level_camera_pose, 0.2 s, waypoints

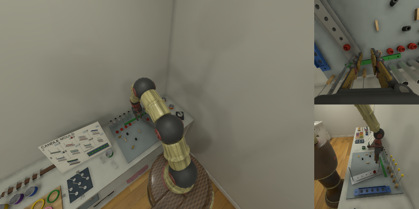R -189 943 621, 1 100 0, -90 1 -43, 29. Base. Camera 1054, 0 76 65, 100 0 0
R453736405501600500410501457029 B500500500

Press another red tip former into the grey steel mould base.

R440736401501600500413501450029
